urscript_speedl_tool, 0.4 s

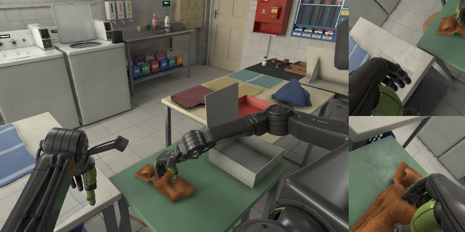R -31 627 644, 0 100 -1, -81 1 58, 44, tips 15 16 125, 21 75 125, 4 75 125, -12 75 122, -28 76 109. L -217 468 427, 4 99 -13, 34 -13 -93, 44, tips 15 -17 125, 21 -76 126, 4 -76 125, -13 -77 122, -28 -78 109. Base. Camera 1468, 0 49 87, 100 0 0

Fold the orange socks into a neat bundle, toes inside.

speedl(in_tool([0.000, 0.000, 0.000, 0.00, 0.00, 0.00]), a=5) # right
rq_move(174) # right
set_thumb([-0.001, 0.012, 0.001]) # right
set_index([0.000, -0.017, 0.000]) # right
set_middle([0.000, -0.015, 0.000]) # right
set_ring([0.000, -0.020, 0.000]) # right
set_little([0.000, -0.019, 0.000]) # right
speedl(in_tool([0.000, 0.000, 0.000, 0.00, 0.00, 0.00]), a=5) # left
rq_move(138) # left
set_thumb([0.000, 0.000, 0.000]) # left
set_index([0.000, 0.000, 0.000]) # left
set_middle([0.000, 0.000, 0.000]) # left
set_ring([0.000, 0.000, 0.000]) # left
set_little([0.000, 0.000, 0.000]) # left
set_base([0.000, 0.000, 0.000])
